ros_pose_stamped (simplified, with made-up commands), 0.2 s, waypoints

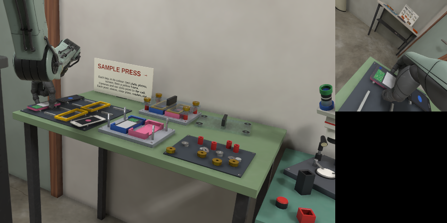R 541 297 22, 0 0 -100, 21 98 0, 41, tips 20 15 149, 19 97 150, 8 52 89, -14 49 79. Camera -491 -542 431, 91 27 -31, 31 -95 8
pose: {position: {x: 0.5410, y: 0.2968, z: 0.0221}, orientation: {x: 0.107, y: 0.994, z: 0.002, w: 0.000}}
gripper: {position: 0.0410}
thumb: {thumb_x: 0.0195, thumb_y: 0.0148, thumb_z: 0.1487}
index: {index_x: 0.0195, index_y: 0.0974, index_z: 0.1502}
middle: {middle_x: 0.0080, middle_y: 0.0523, middle_z: 0.0893}
ring: {ring_x: -0.0138, ring_y: 0.0487, ring_z: 0.0791}

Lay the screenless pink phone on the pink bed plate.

pose: {position: {x: 0.5412, y: 0.2965, z: 0.0218}, orientation: {x: 0.107, y: 0.994, z: 0.003, w: 0.001}}
gripper: {position: 0.0408}
thumb: {thumb_x: 0.0195, thumb_y: 0.0158, thumb_z: 0.1487}
index: {index_x: 0.0195, index_y: 0.0965, index_z: 0.1502}
middle: {middle_x: 0.0080, middle_y: 0.0523, middle_z: 0.0894}
ring: {ring_x: -0.0138, ring_y: 0.0487, ring_z: 0.0786}
